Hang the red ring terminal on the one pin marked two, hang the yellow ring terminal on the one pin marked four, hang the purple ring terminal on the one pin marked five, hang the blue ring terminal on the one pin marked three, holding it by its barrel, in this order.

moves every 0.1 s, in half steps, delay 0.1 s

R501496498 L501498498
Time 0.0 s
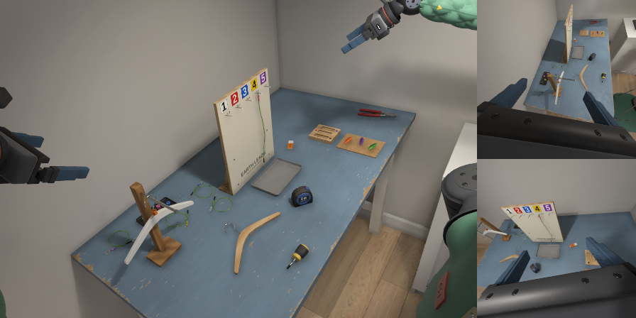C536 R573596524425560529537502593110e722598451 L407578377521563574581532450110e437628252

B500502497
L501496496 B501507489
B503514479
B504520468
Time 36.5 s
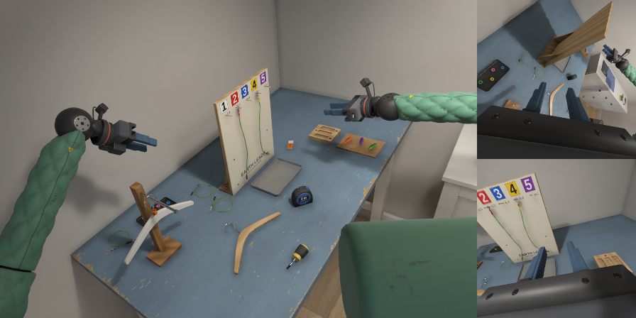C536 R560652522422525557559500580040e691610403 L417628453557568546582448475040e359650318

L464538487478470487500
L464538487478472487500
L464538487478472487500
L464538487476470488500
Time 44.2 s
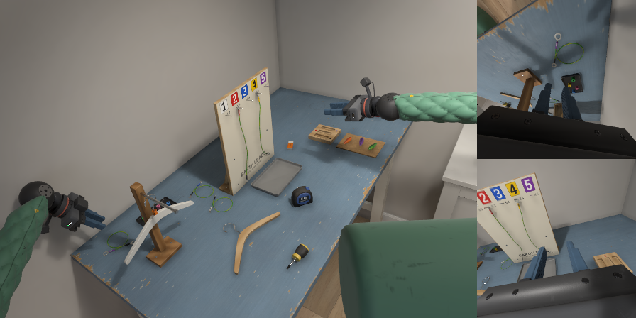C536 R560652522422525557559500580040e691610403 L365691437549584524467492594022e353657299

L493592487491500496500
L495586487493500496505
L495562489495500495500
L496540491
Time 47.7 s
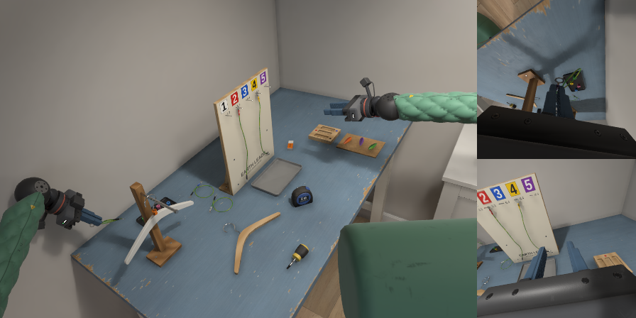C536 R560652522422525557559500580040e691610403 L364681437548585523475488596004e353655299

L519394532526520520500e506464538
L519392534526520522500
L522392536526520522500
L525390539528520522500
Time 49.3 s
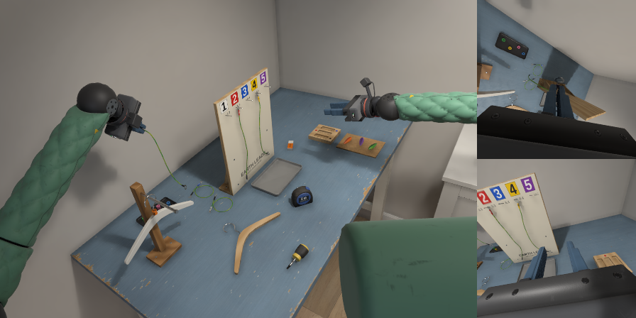C536 R560652522422525557559500580040e691610403 L418617463507574566540437567004e361630325

L611492506514502523500
L611494506512502524500e534482561
L612496510512500524500e543478571
L611498515510498524500e549476576
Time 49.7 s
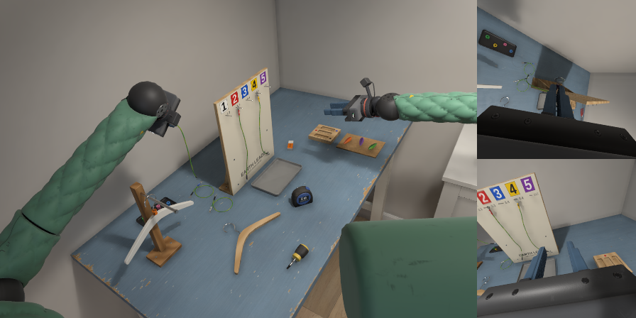C536 R560652522422525557559500580040e691610403 L441616465495568573551439560004e367626336

L611500521508498525500
L610502525508498525500
L603504531507496525500
L602508535505496526500e581472590
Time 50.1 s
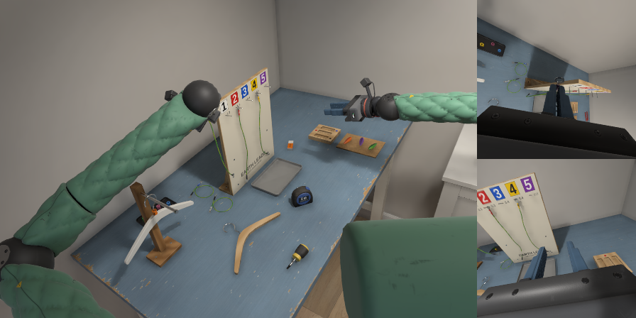C536 R560652522422525557559500580040e691609403 L464618471482562577561446558004e380620353

L598508543502494524500e589466588
L595510548500494525500
L593514556501494527500
L588516562499494527500
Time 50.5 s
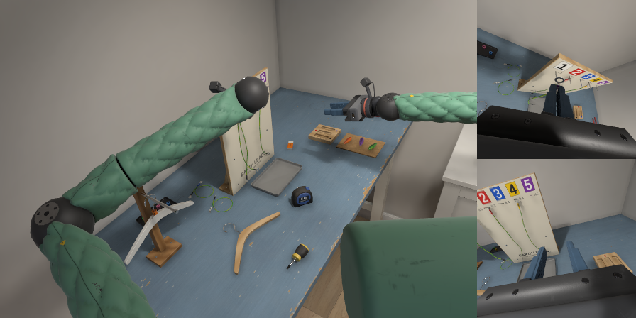C536 R560652522422525557559500580040e691609403 L482620480470557576567455560004e394614366

L579518566496494526500
L577520573494494526500
L570522577492494527500e630484570
L564524579492494525500
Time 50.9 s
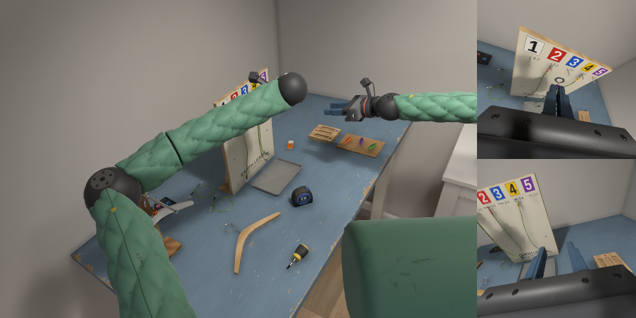C536 R560652522422525557559500580040e691609403 L501626497454552572571473565004e423608384

L560522580490494523500
L558524580490494523500
L558524582490496519500
L555526583492498517500
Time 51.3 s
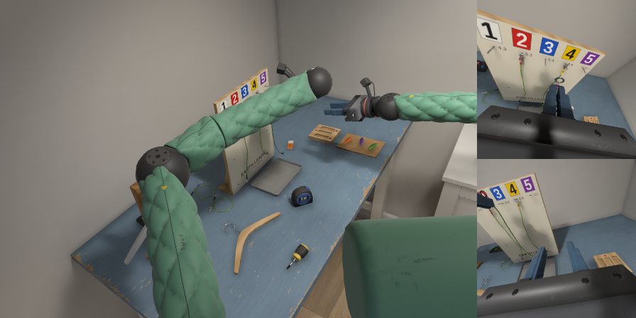C536 R560652522422525557559500580040e691609403 L514631515443549566571490570004e450607394

L543522580493498512500
L532522576494498508500
L500516564497500505500
L470512551
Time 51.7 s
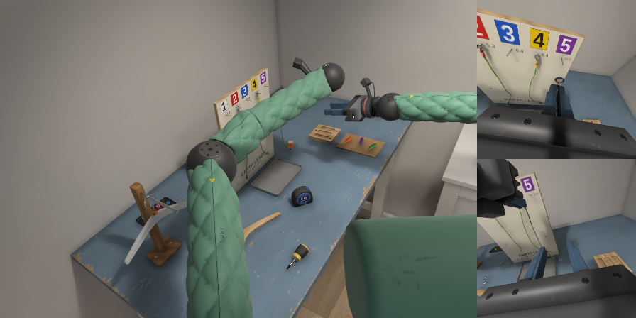C536 R560652522422525557559501580040e690608403 L521636531438548562570499571004e472611399

L452508537
L457504526
L474500513
L490498503
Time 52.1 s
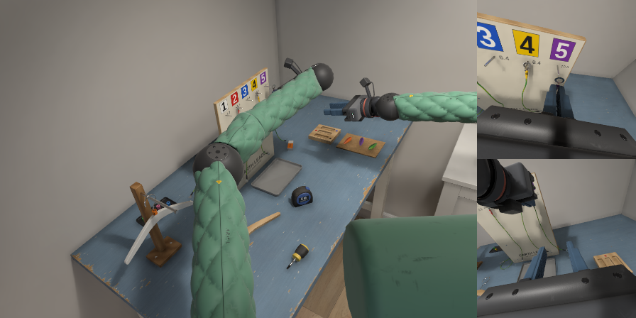C536 R560652522422525557559500580040e691608403 L513638538438548563571498571004e472613399

hold
hold
hold
hold
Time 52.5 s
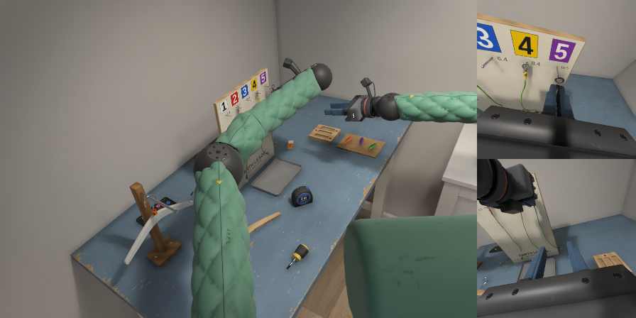C536 R560652522422525557559500580040e691609403 L514638538438548563571498571004e472613399

hold
hold
L497496495
hold
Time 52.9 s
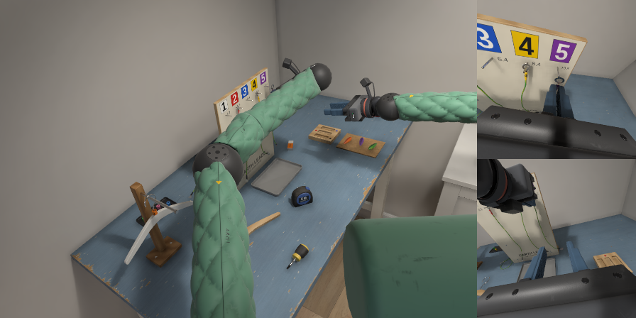C536 R560652522422525557559500580040e691608403 L513638538438548563571498571004e472613399

hold
L498496494
hold
hold
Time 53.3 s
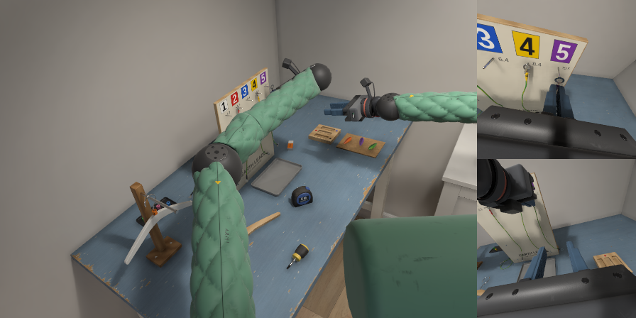C536 R560652522422525557559500580040e691609403 L513638537438548563571498571004e471613399

hold
hold
hold
hold
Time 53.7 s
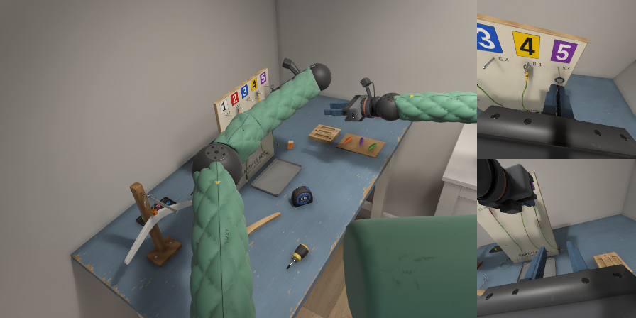C536 R560652522422525557559500580040e691609403 L513638537438548563571498571004e471613399

hold
hold
hold
L496498499
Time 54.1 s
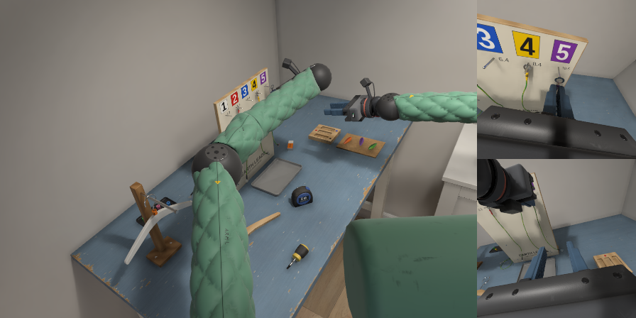C536 R560652522422525557559500580040e691609403 L513638537438548563571498571004e471613399

L493498504
L489500507
L485500506
L483500506
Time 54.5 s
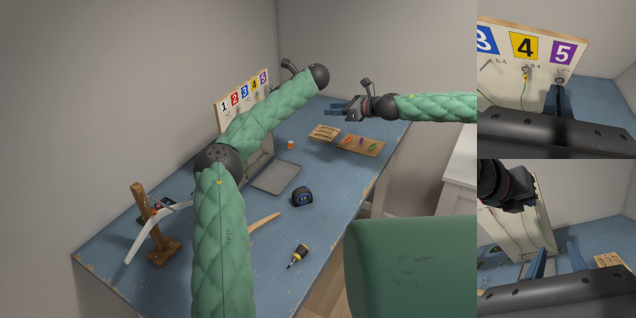C536 R560652522422525557559500580040e691609403 L511639539438548563571498571004e472614399

L483500506500500500500
L485502506
L485502504
L490500501
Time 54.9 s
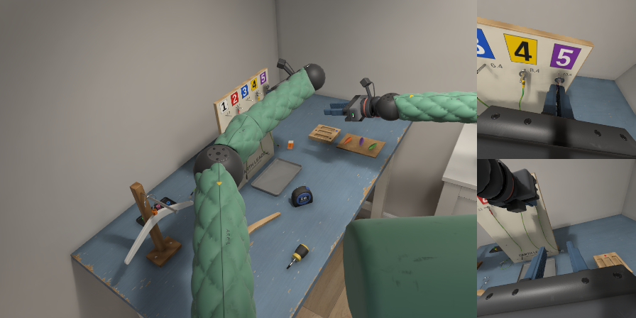C536 R560652522422525557559500580040e691609403 L508640541438548562571499571004e472615400

hold
hold
L499496496
hold
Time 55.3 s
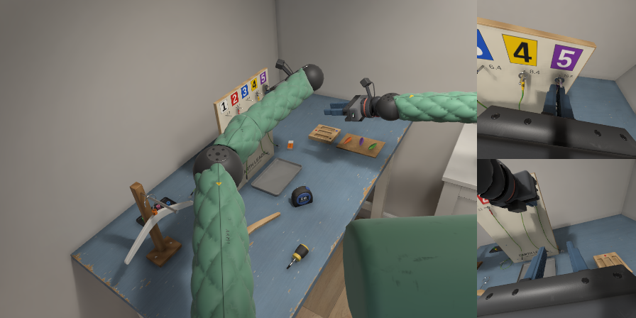C536 R560652522422525557559500580040e691609403 L508640541438548563571499571004e472615400

hold
hold
hold
hold
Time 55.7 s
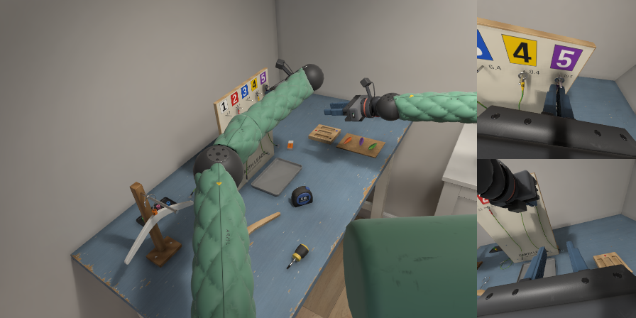C536 R560652522422525557559500580040e691609403 L508640542438548563571499571004e472615400

hold
hold
hold
hold
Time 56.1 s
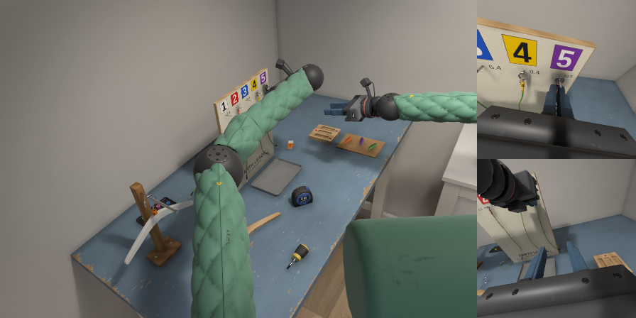C536 R560652522422525557559500580040e691609403 L508640542438548563571499571004e472615400

hold
hold
hold
hold
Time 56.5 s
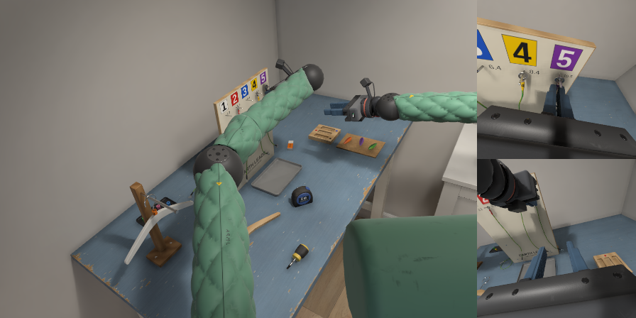C536 R560652522422525557559500580040e691609403 L508640542438548563571499571004e472615400

L499496496500500500518
hold
hold
hold
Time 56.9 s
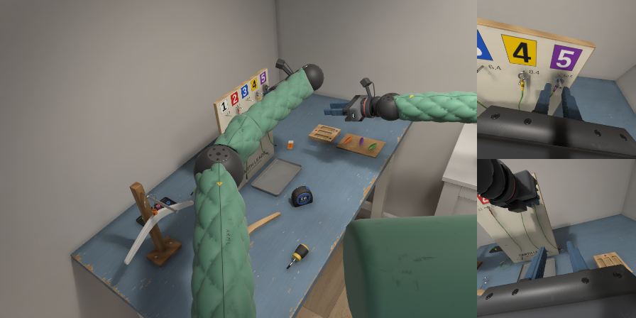C536 R560652522422525557559500580040e691609403 L508640542438548562571499571022e472615400

hold
hold
R490508478 L511494485500500500503
R479524460500502500500 L524490473500500500506
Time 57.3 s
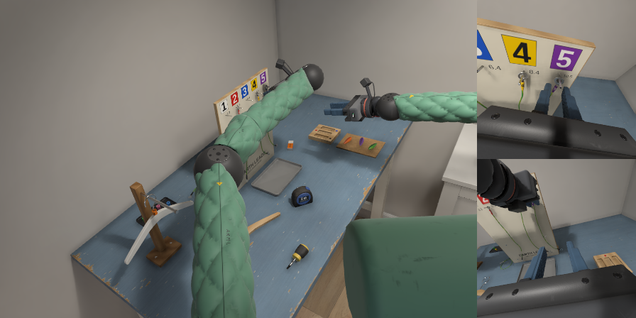C536 R560652522422525557559500580040e691609403 L508640542438548562571499571025e472615400

R470542440498506501500 L542480456499500498500
R463550429496510499500 L545466443499500496503
R455554423496516499500 L526446433496500493500
R445550423494522500500e474506527 L498426428491498488503
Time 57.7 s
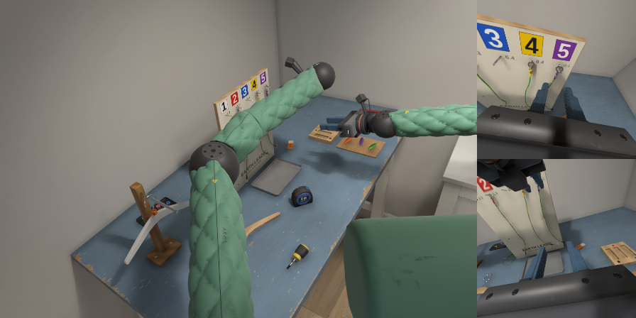C536 R554662510425526561563502577040e691610402 L516635533439549562571498571031e470612399

R431546427489526499500e461516541 L476416430488498485500
R421534436489528499500e446530555 L468414434488500485503
R412528440487530499500e434532565 L466414434488500485500
R408518447487530499500e411516573 L468412434488500485503
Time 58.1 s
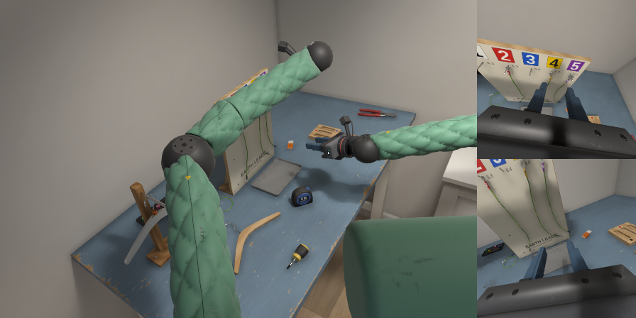C536 R537672495440532573579507561040e682613412 L511617517445560558570496571037e454600394

R403510451487530499500 L468414432488500485500
R400502456487530499500 L468412432490498484500
R396500457487530499500 L466412432490498484500
R397498461487530499500e354472567 L469414436488500485500
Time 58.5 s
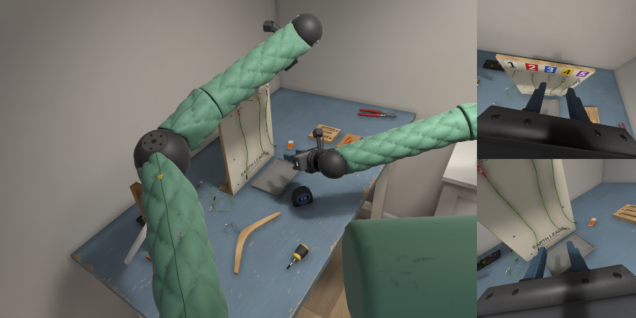C536 R520674487454539580589511545040e665611423 L506602506451569553570494571040e446595390

R395498463485528500500e348472558 L472420441491500488500e480466480
R396494467485528500500 L477436450494500491500e486454477
R396494467485528498500 L484450463e493458479
R397492469485528498500 L489462474498500499500e500468485
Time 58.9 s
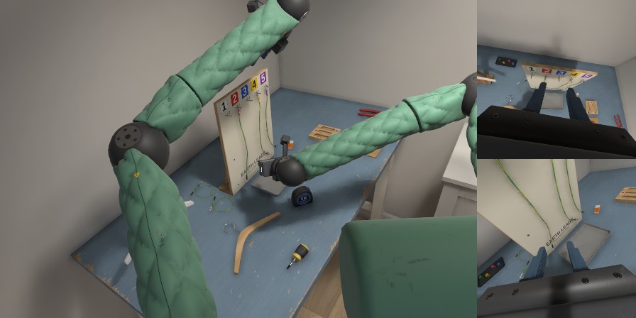C536 R496674480473548583596515522040e628603437 L500587495457575549570493572040e438583382

R392496472483526498500 L494480483e505486497
R394500480483526498500 L494492493499498498500e507500502
R391504487483526498500
R393508493485526498500
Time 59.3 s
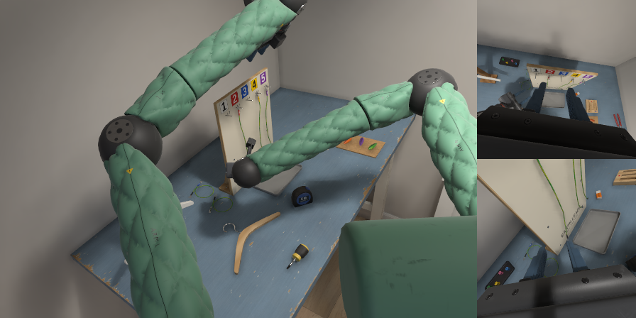C536 R473675476490559580599515502040e598602440 L499585493457576548569493572040e438579381

R395510502485524498500
R396514513483524498500 L500494494
R406520528483524498500
R412526542485524498500
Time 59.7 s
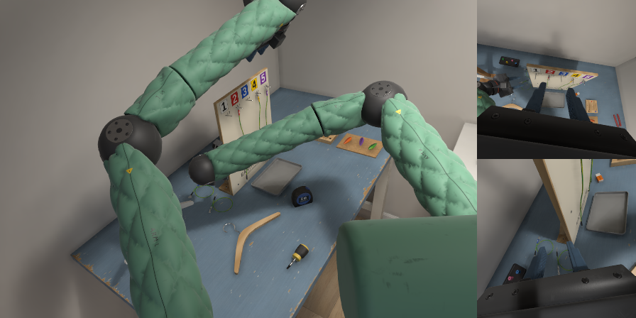C536 R454678478503567574598513485040e578606440 L499584493457576548569493572040e438579381

R429532553484522496500e388554482
R439534561485520498500e396556480
R453532564487518497500
R460532560487516497500
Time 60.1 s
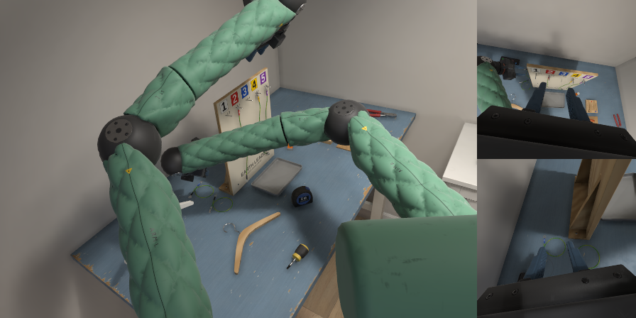C536 R440685490516575564594507468040e556614437 L499584493457576548569493572040e438579381

R464534559489514497500
R466534559491512498500
R468540554493510498500
R474544550496508499500
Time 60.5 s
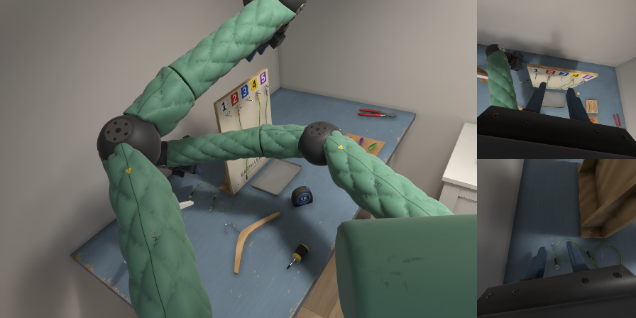C536 R431693502524580555591502458040e539625431 L499584493457576548569493572040e438579380

R487558536498506499500
R502566522e444566469
R508562514500500500500e462558475 Le509514510
R509544510e470550479
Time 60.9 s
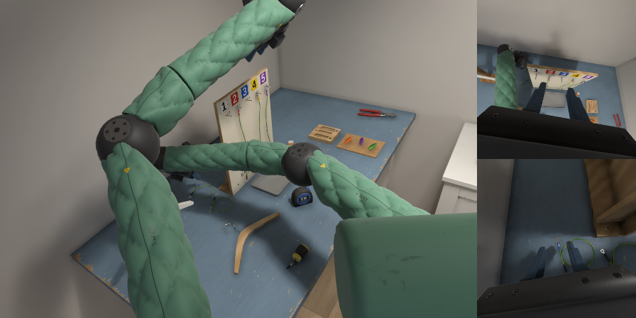C536 R428706509527581552589499454040e527636425 L499584493457576548569493572040e437579381

R507528504e470542481
hold
hold
R503496495
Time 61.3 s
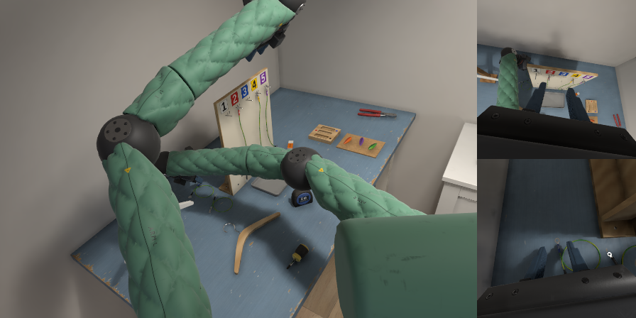C536 R429711510527581552589500454040e526639425 L499584493457576548569493572040e437579380

hold
hold
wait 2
L506498498
L508498498
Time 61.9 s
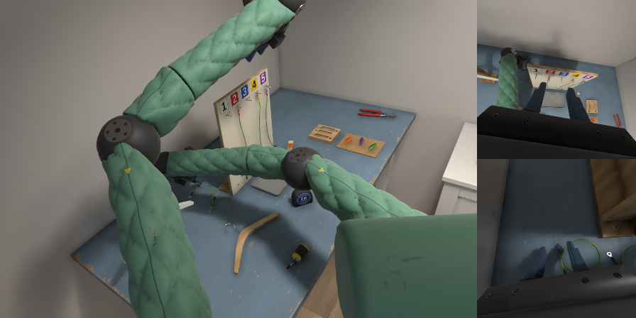C536 R429711510527581552589500454040e526639425 L499584493457576548569493572040e438579381

hold
hold
R511508510500500500477
R516520521
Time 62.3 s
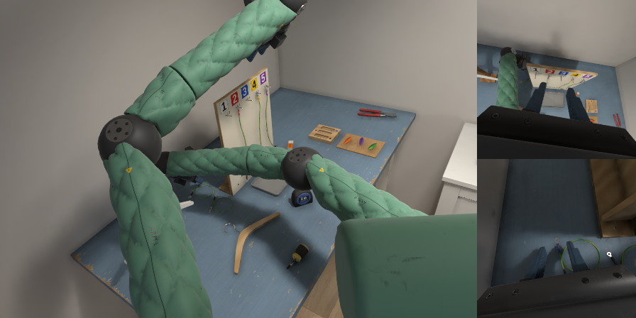C536 R430711511527581552589500454039e526640425 L499584493457576548569493572040e438579381

R515524519500498500500
R510520508
R506514498
R502508493 L503496497
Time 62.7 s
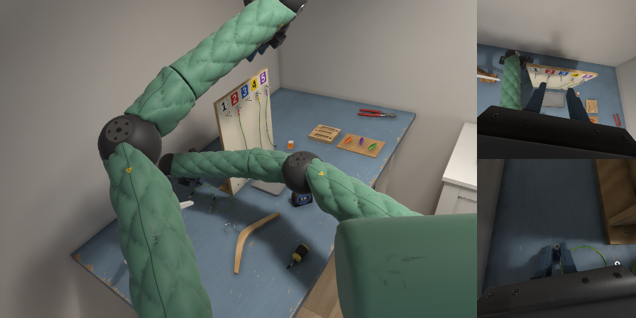C536 R431716514526581552589500455017e526643425 L499585493457576548569493572040e438579381

R496500486
R495500483
hold
hold
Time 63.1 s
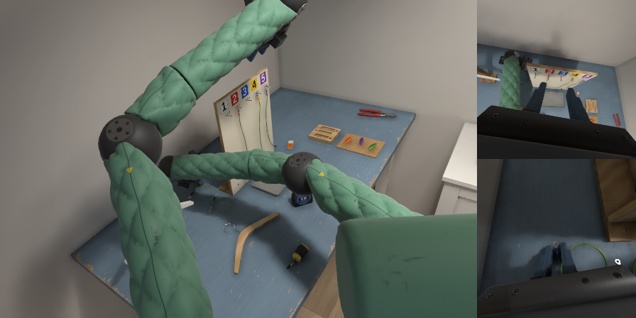C536 R431717513527581553589500455017e526643425 L500584493457576549569493572040e438579381

hold
hold
R500500492498500501483
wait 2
R501500496
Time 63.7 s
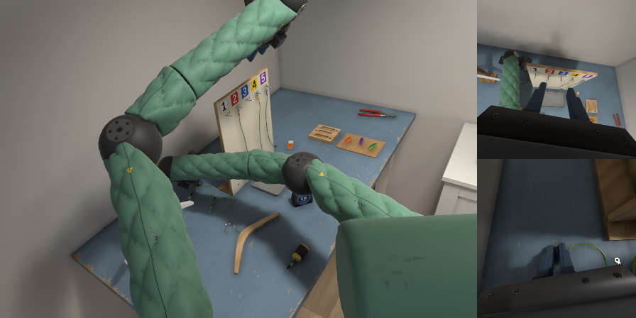C536 R431717512527581552589500455004e526643425 L500584493457576548569493572040e438579381

hold
hold
R501486496
R501468496
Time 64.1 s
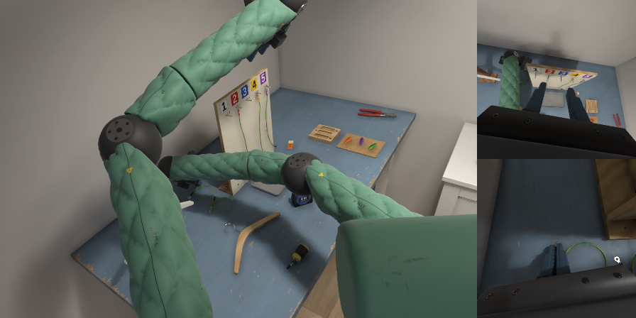C536 R430717512527581552589500455004e526643424 L500584493457576548569493572040e438579381

R504440499502500501500
R504418499502498501500
R504398501507494502500e503456503 Le508512508
R502386499511490503500e512446507
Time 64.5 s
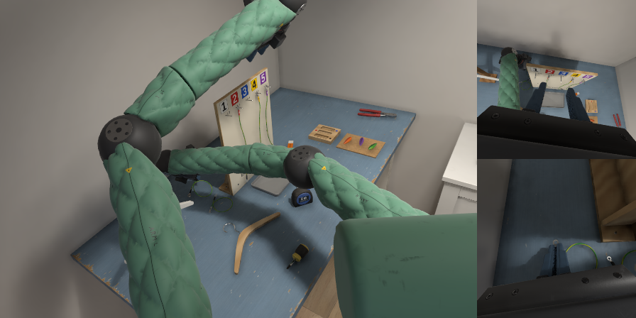C536 R430707512526581553590501456004e528638426 L499585493457576548569493572040e438579381

R502380491518486506500e531438515
R501386481520482507500e546440517
R502386468527478509500e553432519
R502388460529476509500
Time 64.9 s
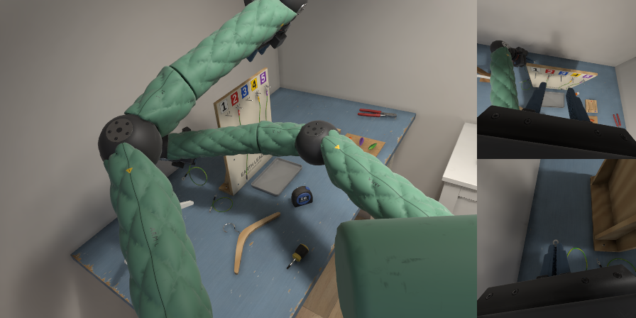C536 R430684511517575564593508465004e538621431 L499584493457576548569493572040e438579381

R502390450529476509500
R502392446529476509500
R504394443529476509500e548440502
R505392441531476508500
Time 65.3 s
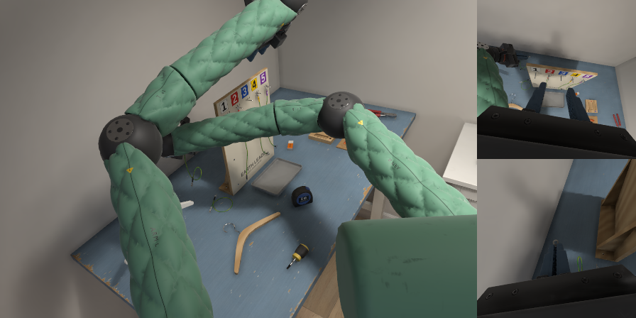C536 R430659500498558582597521487004e556601434 L500584493457576548569493572040e438579381

R508394436531476508500
R512396435531476508500
R525400436529476507500
R537406435529476507500e567452497
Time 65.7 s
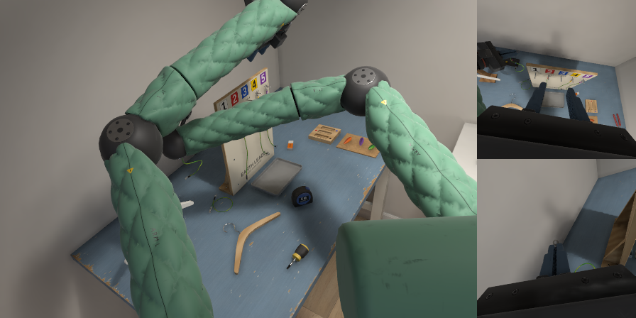C536 R432638487480538590596527510004e569587433 L500584493457576548569493572040e438579381

R559422439531476507500
R577442447531476507500
R593472461529476507500
R602496478529478507500e619518513
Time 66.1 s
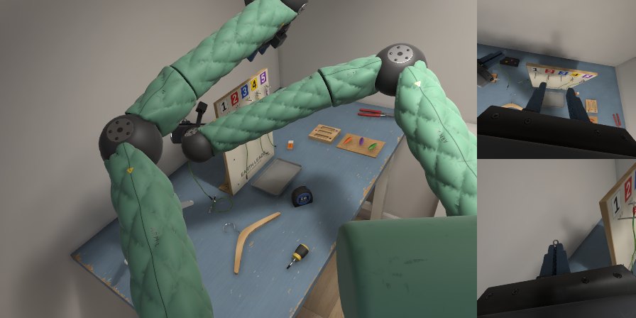C536 R445624475463517591591527532004e590579432 L500584493457576549569493572040e438579381

R608512495529478507500e625534513
R605518508528478505500e627548512
R605518522528476505500e633560509
R604518533530476505500e633568505
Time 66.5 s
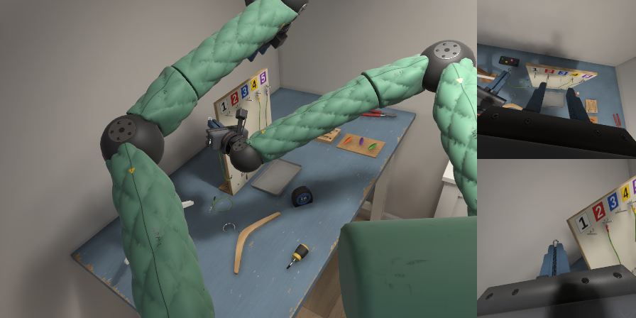C536 R464625474450500587584524549004e611583433 L500585493457576548569493572040e438579381

R596514545528476505500e624574499
R591512555528478505500e614574493
R583512563528478503500e601578490
R572508564526478504500e584578491
